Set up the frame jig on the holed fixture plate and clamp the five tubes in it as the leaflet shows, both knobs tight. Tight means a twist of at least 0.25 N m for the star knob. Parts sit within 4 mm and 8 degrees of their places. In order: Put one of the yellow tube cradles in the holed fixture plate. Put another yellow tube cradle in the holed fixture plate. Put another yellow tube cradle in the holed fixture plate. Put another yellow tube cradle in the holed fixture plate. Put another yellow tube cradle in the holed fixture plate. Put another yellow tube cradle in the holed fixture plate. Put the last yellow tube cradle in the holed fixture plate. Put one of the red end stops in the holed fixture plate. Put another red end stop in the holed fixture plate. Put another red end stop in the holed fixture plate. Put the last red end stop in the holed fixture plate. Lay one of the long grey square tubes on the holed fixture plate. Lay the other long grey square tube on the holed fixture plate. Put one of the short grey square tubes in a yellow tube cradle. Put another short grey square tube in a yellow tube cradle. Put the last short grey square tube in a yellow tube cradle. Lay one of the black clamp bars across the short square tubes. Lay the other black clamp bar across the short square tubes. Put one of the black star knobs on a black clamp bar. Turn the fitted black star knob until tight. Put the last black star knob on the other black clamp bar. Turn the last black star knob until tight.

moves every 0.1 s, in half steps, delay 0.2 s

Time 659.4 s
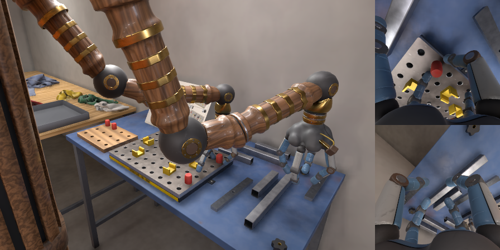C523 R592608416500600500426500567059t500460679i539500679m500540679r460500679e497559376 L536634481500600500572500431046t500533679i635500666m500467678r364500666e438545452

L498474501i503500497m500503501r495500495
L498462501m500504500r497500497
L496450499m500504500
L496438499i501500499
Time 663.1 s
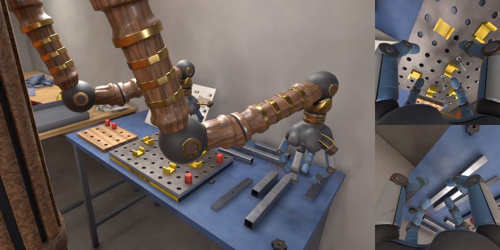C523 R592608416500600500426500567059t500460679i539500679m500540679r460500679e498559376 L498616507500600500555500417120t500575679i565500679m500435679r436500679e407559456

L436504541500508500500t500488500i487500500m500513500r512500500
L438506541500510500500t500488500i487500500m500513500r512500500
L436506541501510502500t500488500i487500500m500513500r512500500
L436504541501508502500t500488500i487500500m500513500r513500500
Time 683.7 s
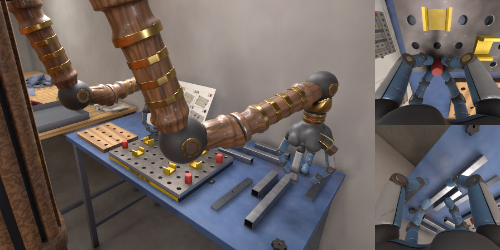C523 R592608416500600500426500567059t500460679i539500679m500540679r460500679e498559376 L463632549500600500505500400037t500528679i528500679m500472679r473500679e401560464

hold
hold
R498496509500498500500 L498490501
R500494525500492500500 L498474499
R502492547500486500500 L496462501
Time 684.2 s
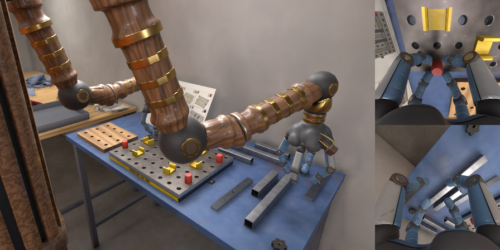C523 R592608416500600500426500567059t500460679i539500679m500540679r460500679e498559376 L463632549500600500505500400042t500531679i531500679m500470679r469500679e401560464

R501490568500482500500 L493458506
R503488584500476500500 L483454523
R504486596499472498500 L466452546
R505486600501472498500 L452454564
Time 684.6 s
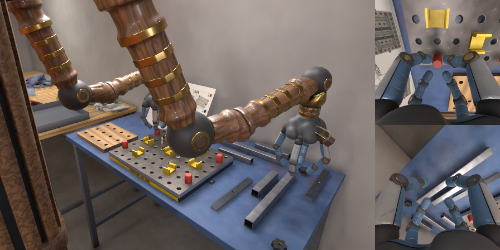C523 R593607429499600500418500558059t500460679i539500679m500540679r460500679e502557379 L462624550500600500505500400042t500531679i531500679m500470679r469500679e401560464

R505484600502472499500 L445456574
R505484600502472499500 L443458577
R505484600502472499500 L442460579
R505484598502472499500 L442462579
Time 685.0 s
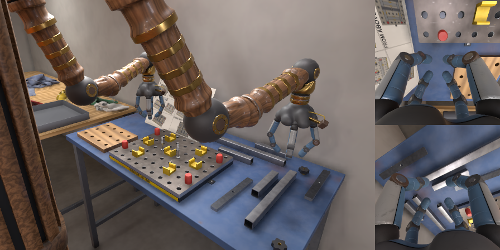C523 R595604451499600499408500538059t500460679i539500679m500540679r460500679e511551387 L452614565501600500505500400042t500531679i531500679m500470679r469500679e405558470

R505484598501472498500 L442462579
R505486600502472499500 L442462581
R505486600504472499500 L442462579
R504484594504474499500 L445462576
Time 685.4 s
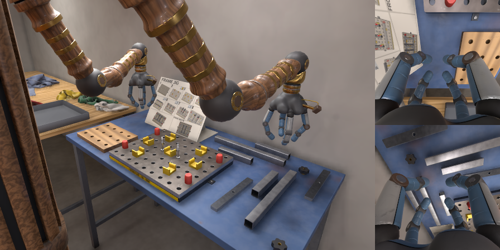C523 R596602474500600499402500517059t500460679i540500679m500540679r460500679e521543399 L439605583501600499505499400042t500531679i531500679m500470679r469500679e410553482

R506486585502476499500 L448466571
R505486569502480499500 L457472557
R502490547503486497500 L469478539e510474539
R500494525503492497500 L483484521
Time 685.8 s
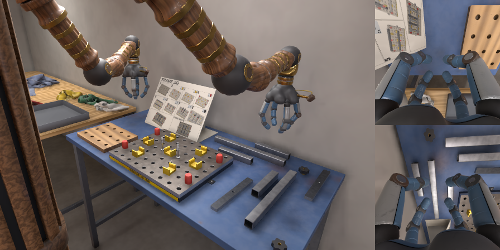C523 R598599494499600499400499497059t500460679i540500679m500540679r460500679e529530413 L428598600501600499505499400042t500531679i531500679m500470679r469500679e413546496

R500496506502496499500
R499496498 L499496496
hold
hold
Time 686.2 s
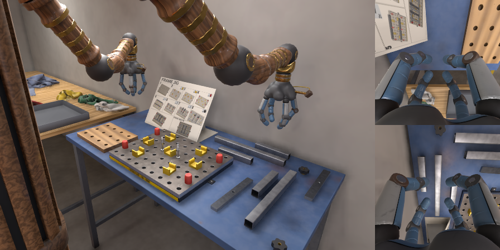C523 R598598500500600499400500492059t500460679i540500679m500540679r460500679e531525419 L425596604501600500505500400042t500531679i531500679m500470679r469500679e413543501

hold
hold
R498500499
hold
R499498498
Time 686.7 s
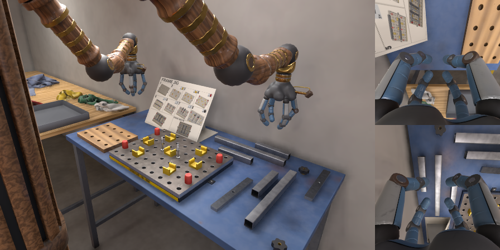C523 R598599500500600500400500492059t500460679i540500679m500540679r460500679e531525419 L425596604500600500505500400042t500531679i531500679m500470679r469500679e413543501

hold
hold
hold
R497506497e503498510 L499506498e504502507
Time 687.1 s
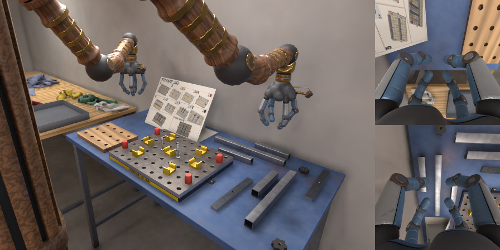C523 R598599500500600500400500492059t500460679i540500679m500540679r460500679e531524419 L425596604500600500505500400042t500531679i531500679m500470679r469500679e413543501

R497522497e503512510 L499522498e504518507
R499536496e504526509 L499536498e502532508
R499546498e504530509 L499546498e502538506
R499548498e505530511 L499548498e502538506
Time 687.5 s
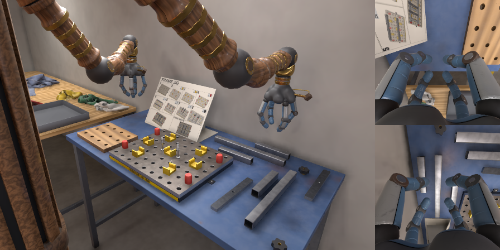C523 R598603500500600500400500492059t500460679i540500679m500540679r460500679e531527419 L425600604500600500505500400042t500531679i531500679m500470679r469500679e413545501

R497542497e503530510 L499544498e502536506
R497538497e504530509 L497538497e503534505
R497536497e504528509 L497536497e503534505
R499534496e504528509 L499534498e502534508
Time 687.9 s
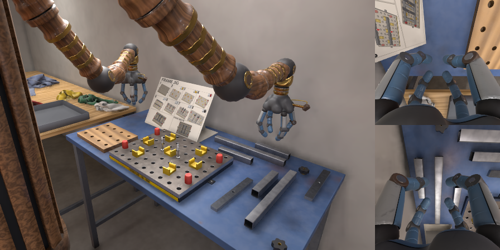C523 R598614500500600500400500492059t500460679i540500679m500540679r460500679e531538419 L425611604500600500505500400042t500531679i531500679m500470679r469500679e413557501

R499534498e504528509 L499532498e504534507
R499526498e506530509 L499526498e506534509
hold
hold
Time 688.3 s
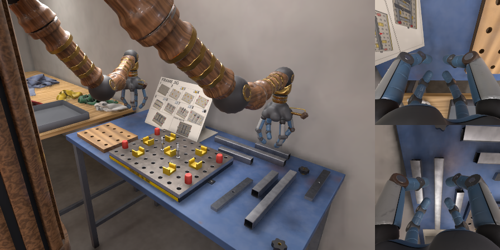C523 R598621500500600500400500492059t500460679i540500679m500540679r460500679e531545419 L425618604500600500505500400042t500531679i531500679m500470679r469500679e413563501

R497498497
hold
hold
R486502510 L499500498
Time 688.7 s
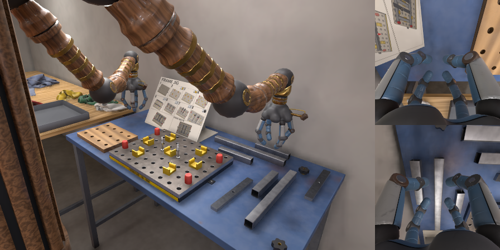C523 R598622500500600500400500492059t500460679i540500679m500540679r460500679e531548419 L425619604500600500505500400042t500531679i531500679m500470679r469500679e413566501

R469504523
R448508538
R434510550500502500500
R430510555
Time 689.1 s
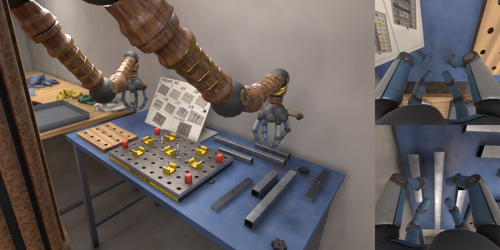C523 R594623504500600500400500492059t500460679i540500679m500540679r460500679e530548420 L425619604500600500505500400042t500531679i531500679m500470679r469500679e413566501

R433510552
R448506538502502499500
R465504524
R482502511
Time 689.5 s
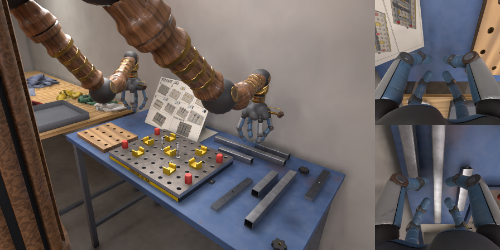C523 R579626516500600499400500493059t500460679i540500679m500540679r460500679e524548427 L425619604500600500505500400042t500531679i531500679m500470679r469500679e413566501

hold
hold
hold
hold
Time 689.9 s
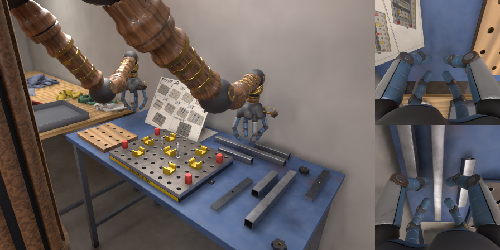C523 R576626519500600500400500494059t500460679i540500679m500540679r460500679e522549428 L425619604500600500505500400042t500531679i531500679m500470679r469500679e413566501

R499516496
R499536496
R499546496
R499546496
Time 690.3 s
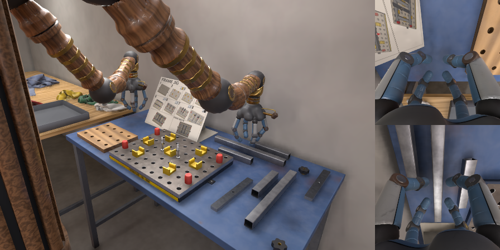C523 R576629519500600500400500494059t500460679i540500679m500540679r460500679e522548429 L425619604500600500505500400042t500531679i531500679m500470679r469500679e413566501

R499540496
R499530496
R499516496
hold
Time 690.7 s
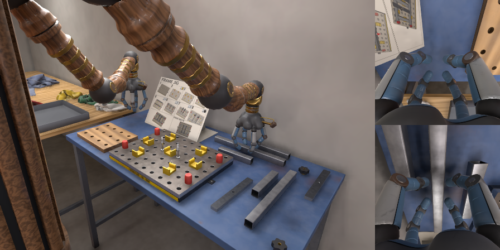C523 R576639519500600500400500494059t500460679i540500679m500540679r460500679e521546431 L425619604500600500505500400042t500531679i531500679m500470679r469500679e413566501

hold
Rt500503500i497500500m500497500r503500500
Rt500505500i495500500m500495500r505500500
Ri495500500m500495500r505500500
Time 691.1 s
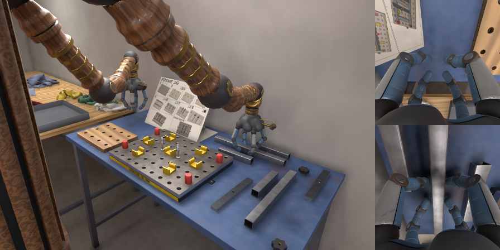C523 R576641519500600500400500494059t500461679i539500679m500540679r460500679e521546432 L425619604500600500505500400042t500531679i531500679m500470679r469500679e413566501

Rt500505500i494500500m500495500r505500500
Rt500505500i494500500m500494500r505500500
Rt500505500i500500499m500500499r505500500
Rt500499500m500501499r506500500
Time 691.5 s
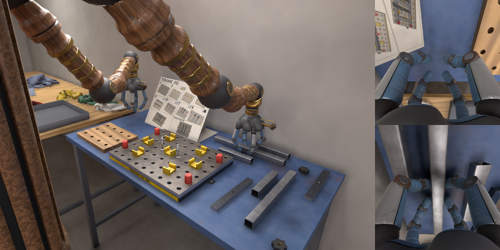C523 R576641519500600500400500494048t500467679i534500680m500535679r466500679e521546432 L425619604500600500505500400042t500531679i531500679m500470679r469500679e413566501

Rt500503498i493499497m499493497r505500497
Rt500508496i484499494m499484494r511500494
Rt500514494i477499491m499478491r518501490
R499494496t500514494i479499491m499479491r519502491
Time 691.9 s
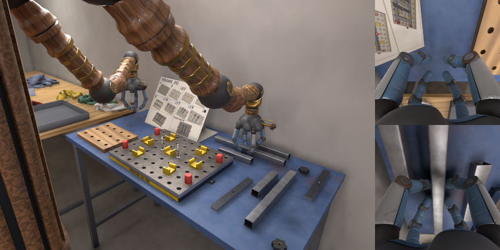C523 R576641519500600500400500494044t500469678i532501678m501532678r470499678e521546432 L425619604500600500505500400042t500531679i531500679m500470679r469500679e413566501

R499488496i482496492m496482492r517503492
R497482497t500513494i483494492r515505493
R499482496i483492492m493484493
R499488496i483491492r516506492
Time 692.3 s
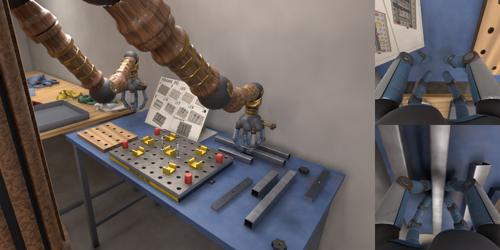C523 R576640519500600500400500494037t500471678i528505677m504528677r473496677e521547431 L425619604500600500505500400042t500531679i531500679m500470679r469500679e413566501

R499488496
Ri483490492m492484492r516507492
hold
Ri483488491r516508492
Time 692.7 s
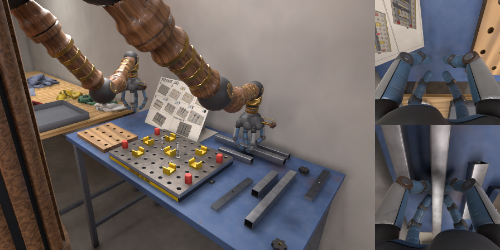C523 R576639519500600500400500494037t500471678i528504678m503528678r473496677e521547431 L425619604500600500505500400042t500531679i531500679m500470679r469500679e413566501

hold
Ri483487491m491484492r515509492
hold
Ri483486491m490485492r515510492
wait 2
R498488494i483486491m489485492r516511492 L499494496
R498478494e504470514 L499482496e502480508
R499464496e504450515 L499466496e502462508
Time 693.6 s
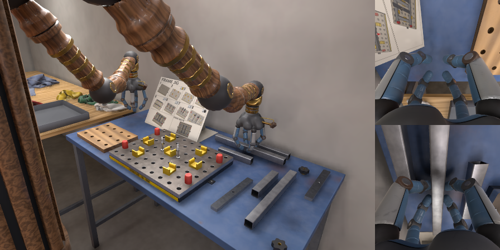C523 R576639519500600500400500494038t500470678i528503678m503528677r473496677e521547431 L425619604500600500505500400042t500531679i531500679m500470679r469500679e413566501

R498448499m487485492r516512492e506440515 L499454498e504452507
R497440495e505444511 L499446496e504450509
R498442494e505444511 L499446496e504450509
R499450496r515513493e505442513 L499452498e504450509
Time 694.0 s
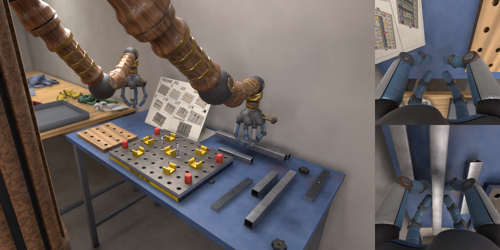C523 R576632519500600500400500494038t500470678i528503678m503528677r473497677e521541430 L425613604500600500505500400042t500531679i531500679m500470679r469500679e413560501

R499452496e504442514 L499456498e504452509
R499452496e504442514 L499458498e504454507
R499454496e504442514 L499460496e502454506
R498464494e505440517 L499466496e502454506
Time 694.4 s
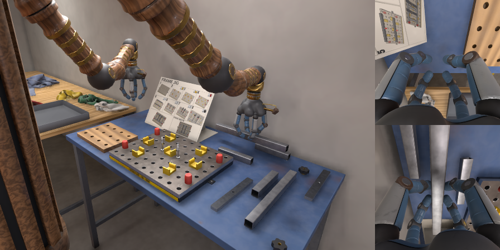C523 R576621519500600500400500494038t500470678i528503678m503528677r472497678e521532430 L425602604500600500505500400042t500531679i531500679m500470679r469500679e414550502

R497476497e505452519 L499480496e502468506
R497488497
hold
hold
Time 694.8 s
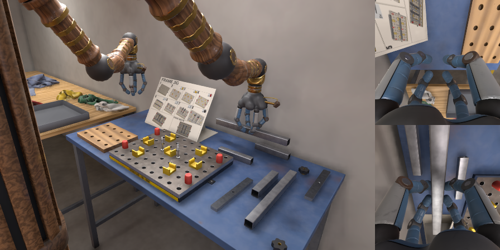C523 R576615519500600500400500494038t500470678i528503678m503528677r472497678e521523431 L425595604500600500505500400042t500531679i531500679m500470679r469500679e413542501

hold
R498490494
R497478495
R495462495
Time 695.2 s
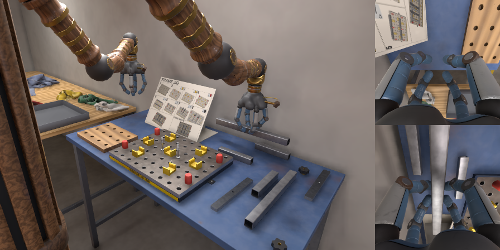C523 R576615519500600500400500494038t500470678i528503678m503528677r472497678e521523431 L425596604500600500505500400042t500531679i531500679m500470679r469500679e413542501

R491444496t500514493i484486492m487484492r515513492
R480432495
R453432496
R424442493499500502500
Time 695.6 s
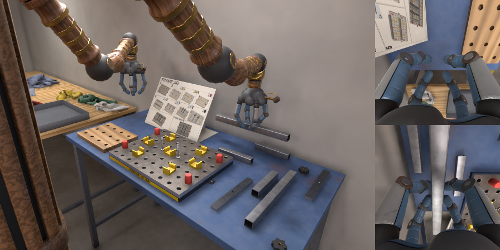C523 R575608518500600500400501494038t500470678i528503678m503528678r472497678e521526428 L425596604500600500505500400042t500531679i531500679m500470679r469500679e413542501

R405464493
R395486494
R391498493
R393496493
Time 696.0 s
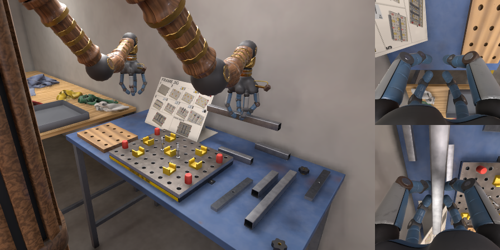C523 R561597518500600501400500494038t500471678i528504678m503528678r472497678e514534422 L425595604500600500505500400042t500531679i531500679m500470679r469500679e413542501

R393496493
R393496493499502502500
R393496493
R395498492
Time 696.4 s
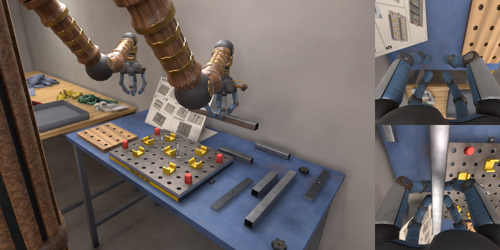C523 R537597516500600500400500494038t500471678i528504678m503528678r472497678e504543418 L425596604500600500505500400042t500531679i531500679m500470679r469500679e413542501

R395506492
R403518492
R424546493
R449572495
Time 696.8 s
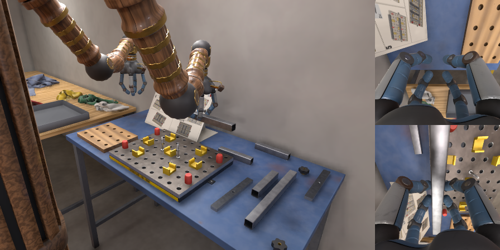C523 R513598515500600500400500495038t500471678i528504678m503528678r472497678e494549414 L425596604500600500505500400042t500531679i531500679m500470679r469500679e413542501

R474576496
R488566495
R497546495502502499500
R499528496
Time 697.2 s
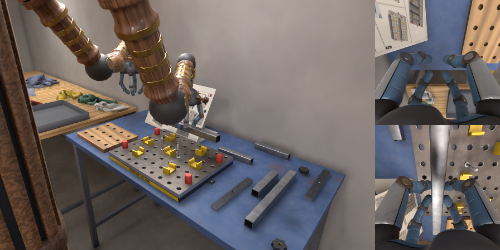C523 R500612515500600499400500495038t500471678i528504678m503528678r472497678e488551412 L425596604500600500505500400042t500531679i531500679m500470679r469500679e413542501

R499510498
R499500496
hold
hold
